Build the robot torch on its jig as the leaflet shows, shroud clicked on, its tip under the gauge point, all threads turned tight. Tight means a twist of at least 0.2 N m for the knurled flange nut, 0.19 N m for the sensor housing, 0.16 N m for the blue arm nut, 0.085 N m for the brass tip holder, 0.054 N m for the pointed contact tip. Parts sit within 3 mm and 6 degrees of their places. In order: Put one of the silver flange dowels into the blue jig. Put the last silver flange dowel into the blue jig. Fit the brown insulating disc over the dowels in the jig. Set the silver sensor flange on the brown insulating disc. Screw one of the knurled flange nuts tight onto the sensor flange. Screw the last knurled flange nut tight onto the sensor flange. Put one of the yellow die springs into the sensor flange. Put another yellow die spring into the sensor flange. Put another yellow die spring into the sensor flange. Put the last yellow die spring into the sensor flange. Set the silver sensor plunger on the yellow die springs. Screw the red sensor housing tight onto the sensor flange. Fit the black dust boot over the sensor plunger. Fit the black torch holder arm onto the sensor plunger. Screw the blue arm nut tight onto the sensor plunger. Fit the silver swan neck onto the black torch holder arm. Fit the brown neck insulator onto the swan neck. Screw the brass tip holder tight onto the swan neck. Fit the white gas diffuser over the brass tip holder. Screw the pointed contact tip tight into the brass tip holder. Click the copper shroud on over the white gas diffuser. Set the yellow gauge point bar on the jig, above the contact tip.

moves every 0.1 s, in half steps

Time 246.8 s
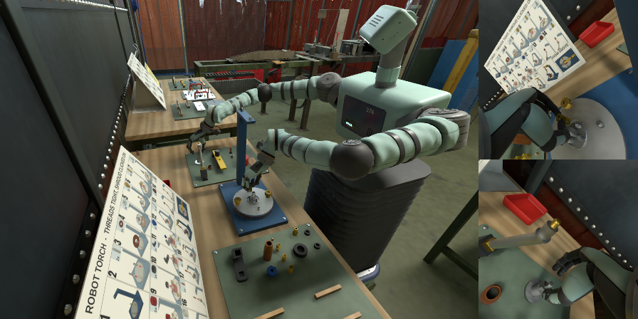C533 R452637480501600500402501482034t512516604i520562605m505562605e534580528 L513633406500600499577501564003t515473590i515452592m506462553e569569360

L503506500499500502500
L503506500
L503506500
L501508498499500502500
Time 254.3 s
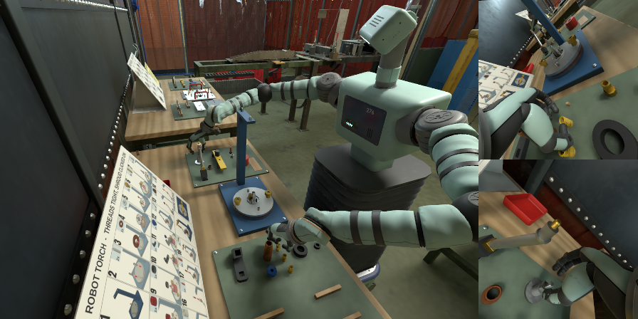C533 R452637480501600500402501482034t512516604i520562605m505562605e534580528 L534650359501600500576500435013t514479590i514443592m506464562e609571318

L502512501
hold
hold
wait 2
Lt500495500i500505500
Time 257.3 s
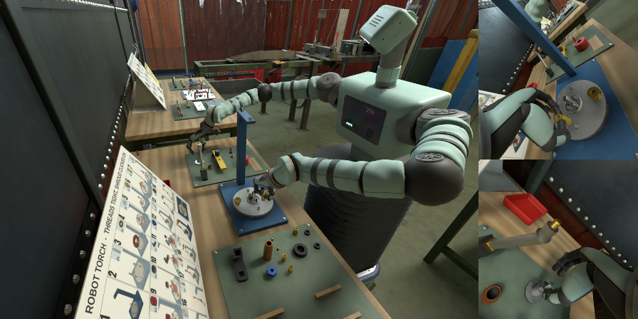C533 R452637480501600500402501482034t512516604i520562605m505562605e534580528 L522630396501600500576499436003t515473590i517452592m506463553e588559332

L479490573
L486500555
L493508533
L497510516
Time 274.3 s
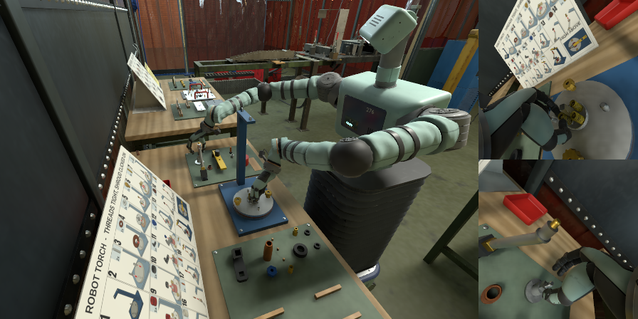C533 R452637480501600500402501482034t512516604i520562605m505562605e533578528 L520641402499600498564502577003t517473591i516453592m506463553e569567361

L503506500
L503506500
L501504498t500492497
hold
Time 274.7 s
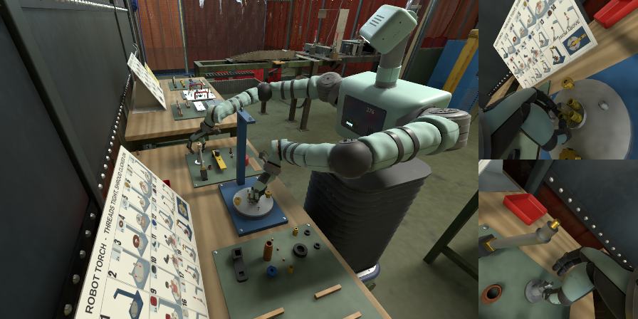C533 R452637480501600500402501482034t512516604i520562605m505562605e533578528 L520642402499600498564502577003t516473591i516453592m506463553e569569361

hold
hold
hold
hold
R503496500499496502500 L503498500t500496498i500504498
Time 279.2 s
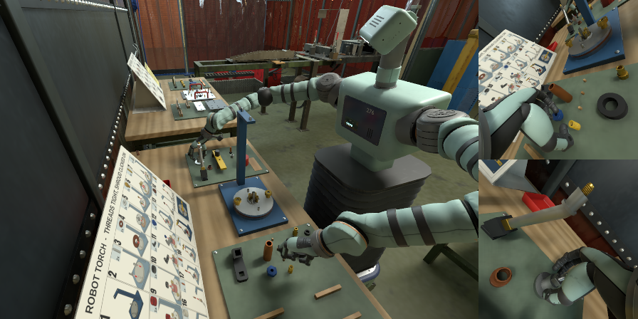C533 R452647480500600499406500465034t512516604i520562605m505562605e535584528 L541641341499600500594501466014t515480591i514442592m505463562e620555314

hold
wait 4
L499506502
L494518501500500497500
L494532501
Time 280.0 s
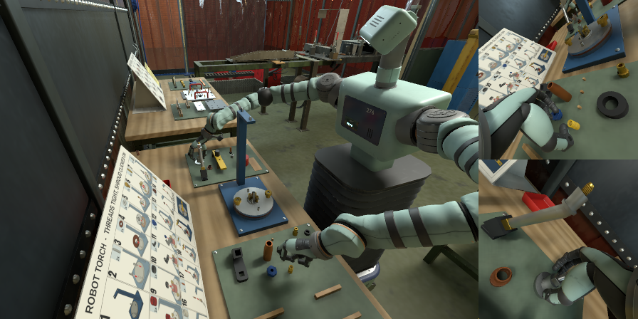C533 R453647480500600499406499465034t512516604i520562605m505562605e535584528 L540643341500600500594500466014t515480591i514442592m505463562e618556315

R502496501 L497538500
L500532500
L502522501
L503512503
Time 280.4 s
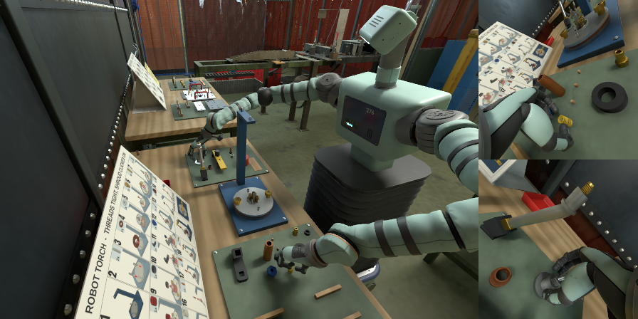C533 R452647480500600499406500465034t512516604i520562605m505562605e535584528 L539650341501600500594499466014t515480591i514442592m505463562e615560315

hold
hold
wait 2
Lt500495500i501505500
hold
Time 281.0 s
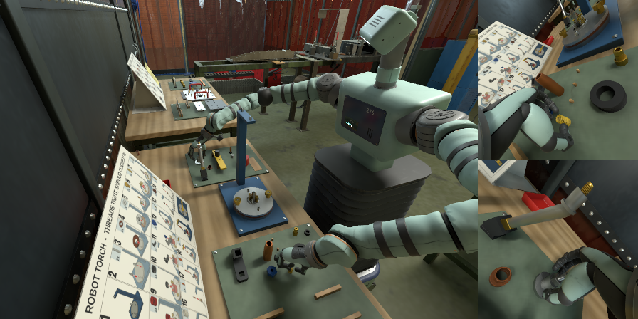C533 R452647480500600499406499465034t512516604i520562605m505562605e535584528 L539651341500600500594500466014t515479591i514442592m505463562e615561315

Li501505500
Lt500497500i500505500
Li500505500
Li500505500
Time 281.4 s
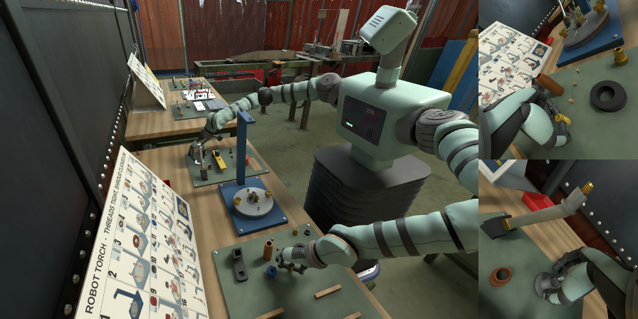C533 R452647480500600499406499465034t512516604i520562605m505562605e535584528 L539651341500600500594500466006t515474591i515448592m505463562e615561315

Lt500498500i501506500
Lt500500499i500502499
Lt500497497i501503497m500500499
Lt501494496i501505496m500500497
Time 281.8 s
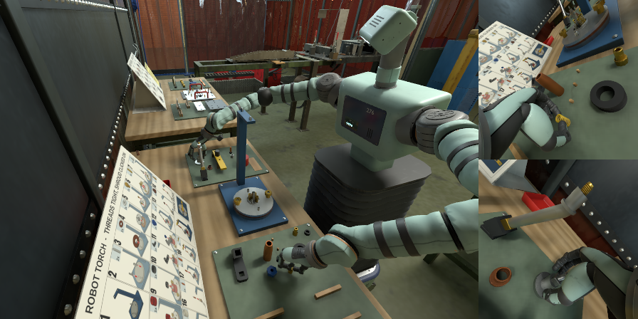C533 R452647480500600499406499465034t512516604i520562605m505562605e535584528 L539651341500600500594500466004t514474591i515452592m505463562e615561315

L502494501i501506496
L502490501t501493497i501507497m500500497
L503484503m500500497
L503478503
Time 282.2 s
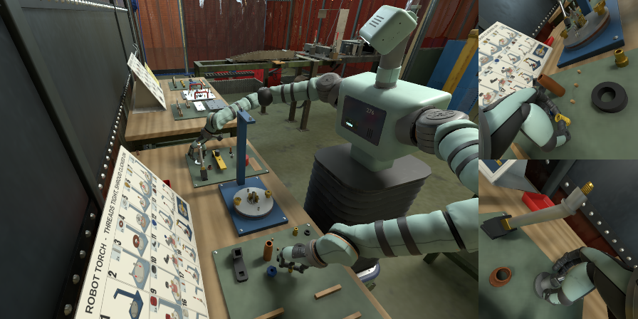C533 R452647480500600499406500465034t512516604i520562605m505562605e535584528 L539650341500600500594500466003t515473590i515453591m505463558e616560315

L501468506m500500497
L497452513t501492497
L490438531500502500500
L484430551m500500498e485466509
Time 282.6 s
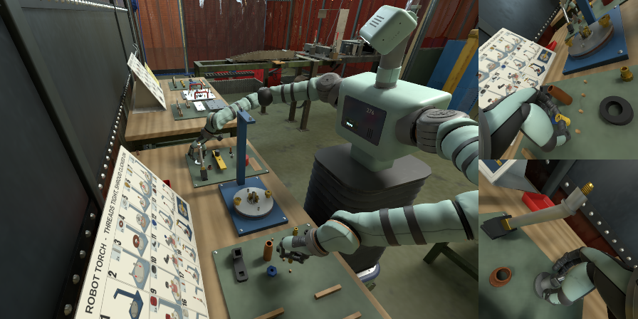C533 R452647480500600499406499465034t512516604i520562605m505562605e535584528 L538640344500600500594500465003t515473590i515453591m505463555e617555315

L477430566500504500500e470470514
L471436577e458474520
L467452587500504500500m500499499
L465470593501504498500
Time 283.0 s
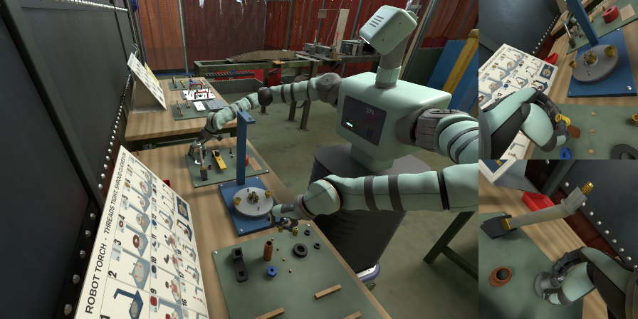C533 R452647481500600499406499465034t512516604i520562605m505562605e535584528 L532628358500600500593500463003t515473590i515452591m505463554e609549319

L464484597501504498500
L463494599500504500500
L461500598500504503500
L464504597502504501500
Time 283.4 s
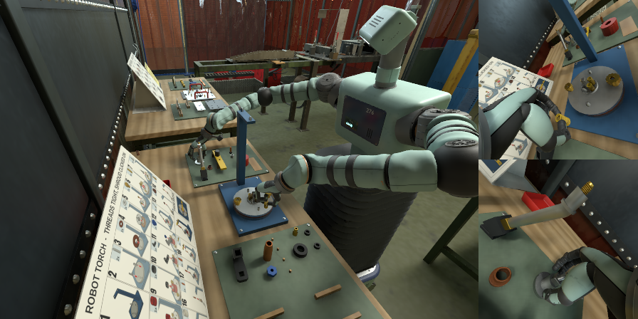C533 R452647480500600499406500465034t512516604i520562605m505562605e535584528 L523626379501600500592499461003t515473590i515452591m505462553e594551328

L466508591502504501500
L470512581
L478514562500502503500e456516547
L487518538e471516533
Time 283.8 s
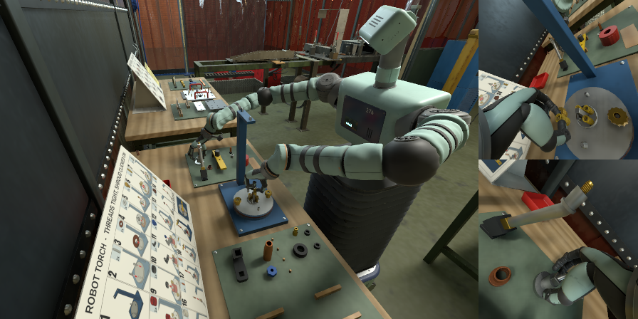C533 R452647481500600499406500465034t512516604i520562605m505562605e535584528 L515629400501600500591499458003t515473590i515452591m505462553e581555339

L495514519e483518517
hold
L501498498
hold
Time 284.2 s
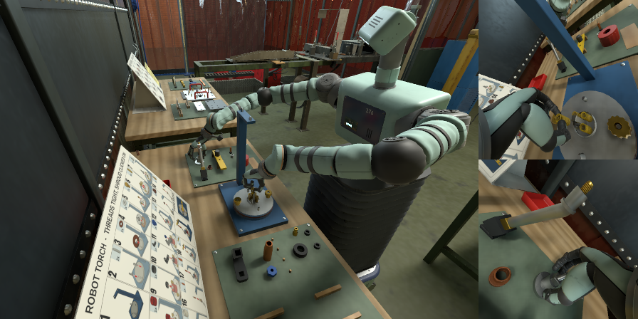C533 R452647481500600499406499465034t512516604i520562605m505562605e535584528 L514631402500600500591500458003t515473590i515452591m505462553e579557341

hold
hold
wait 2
L504498495
hold
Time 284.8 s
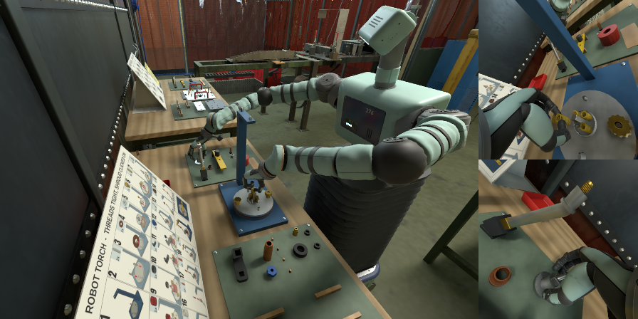C533 R452647481500600499406500465034t512516604i520562605m505562605e535584528 L514631402500600500591500458003t515473590i515452591m505462553e580557341

hold
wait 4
L503498500
L503504500501500498500
L503508497
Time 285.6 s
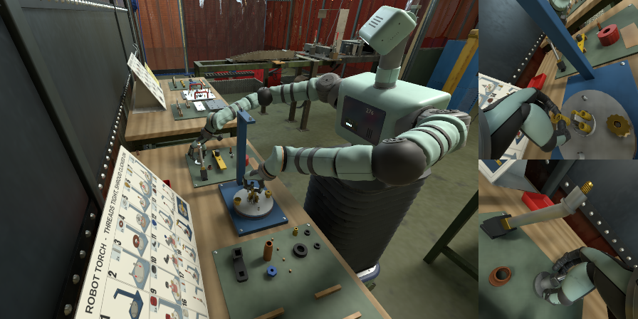C533 R452647481500600499406499465034t512516604i520562605m505562605e535584528 L514632402501600500591500458003t515473590i515452591m505462553e579557341

L503508497501500498500
L501508498
L503508500501500498500
L503508500
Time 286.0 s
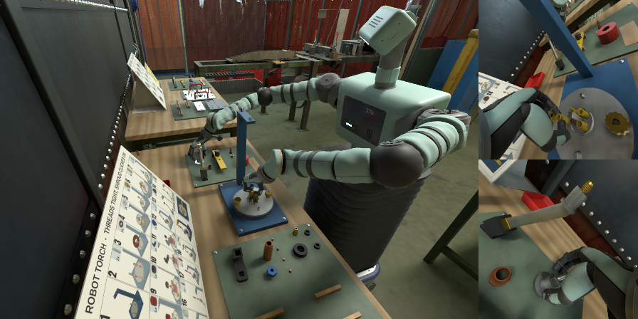C533 R452647481500600499406499465034t512516604i520562605m505562605e535584528 L514635402502600501591499458003t515473590i515452591m505462553e579559341

L503508500501500498500
L501508498
L501508498503500500500
L504508498
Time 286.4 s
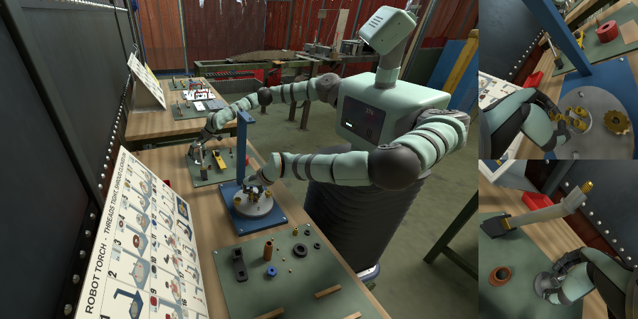C533 R452647481500600499406499465034t512516604i520562605m505562605e535584528 L514637402503600503591498458003t515473590i515452591m505462553e579561341

L504506498
L503506500
L503506500
L503506500
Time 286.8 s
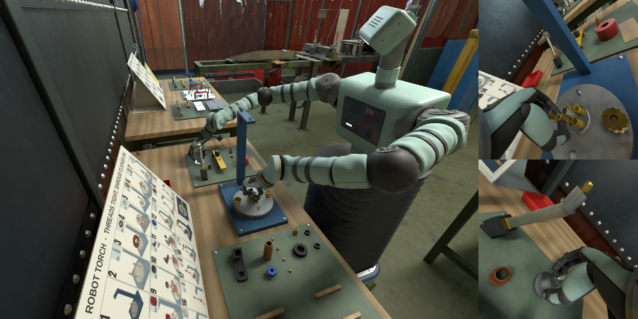C533 R452647481500600499406499465034t512516604i520562605m505562605e535584528 L514639402503600503591499458003t515473590i515452591m505462553e579562341

L503508500
L504506498
L504506498
L503506500
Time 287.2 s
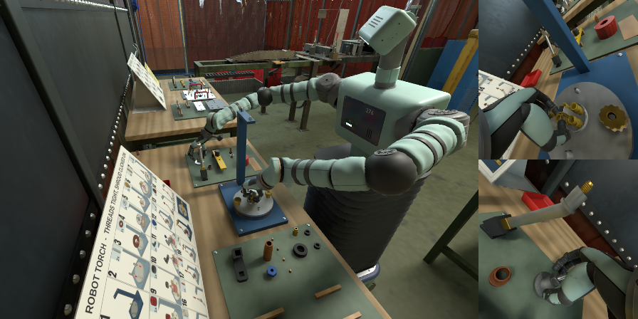C533 R452647481500600499406499465034t512516604i520562605m505562605e535584528 L514641402503600503591498458003t515473590i515452591m505462553e579564341

L503506500
L503504500
hold
hold
hold
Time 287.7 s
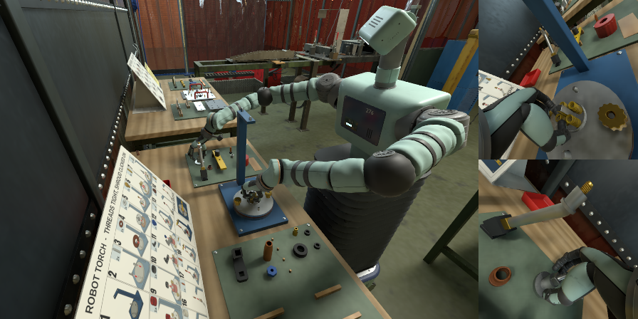C533 R452647481500600499406499465034t512516604i520562605m505562605e535584528 L514643402503600503591498458003t515473590i515452592m505462553e579565342

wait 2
Rt500505500i500496500m500495500 Lt501496498i501504498
Lt500501500i500501500
Ri500496500m500495500 Li500499500
Rt500504500i500496500m500495500 Lt500502500i500498500
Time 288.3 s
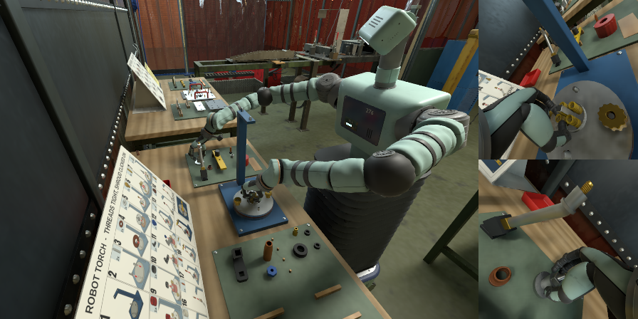C533 R452647481500600499406499465025t512521604i520558605m505557605e535584528 L514643402503600503591498458005t515474590i515451592m505462553e579565342

Rt500504500i500496500m500495500 Lt500502500i500497500
Rt500504500i500496500m500495500 L504498498t500503500i500497500
Rt500499500i500496500m500495500 Lt500504500i499493500m500501503
Ri500496500m500495500 Lt500502500m500500505
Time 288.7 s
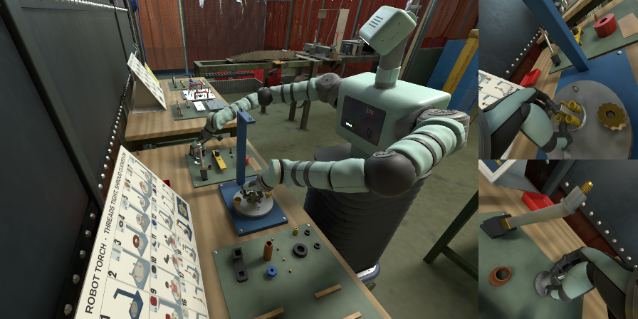C533 R452647481500600499406499465018t512522605i520554605m505552606e535584529 L514643402503600503591499458011t515478590i515446592m505463555e579565342

Ri500496501m500500499 Lm500500505
Ri500495500 Lm500500505
Lm500501504
Rt501508498i499497498m500495499 Lm500501504
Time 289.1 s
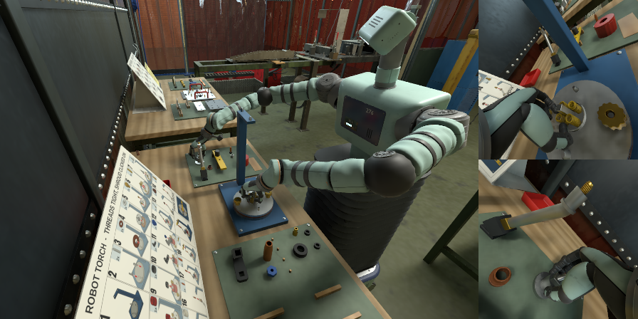C533 R452647481500600499406499465018t512520605i521550606m505552605e535584528 L514643402503600503591498458012t515478590i514443592m505463561e579565342

Rt501513497i498496498m500493498
Rt501511498i499497499m500494499
R504494498t501511498i499495499 L503496500
R504490498t501512497i499494498m500494498
